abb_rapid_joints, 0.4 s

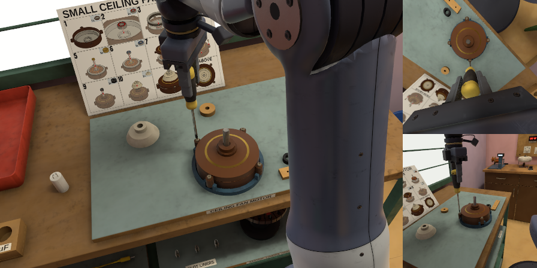R joints 6 25 76 0 80 -46, 509 -48 242, 0 0 -100, -64 77 0, 33. Torso joints 436. Base. Camera 22 190 674, 61 -31 -73, -53 -84 -8
MoveAbsJ [6.1,24.7,75.5,0.0,79.6,-45.6], vmax, fine, tool0;
g_MoveTo 33.2;
Set_torso [435.7];
Set_base [0.0,0.0,0.0];

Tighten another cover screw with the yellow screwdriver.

MoveAbsJ [6.2,25.0,75.0,0.0,79.7,-100.1], vmax, fine, tool0;
g_MoveTo 24.0;
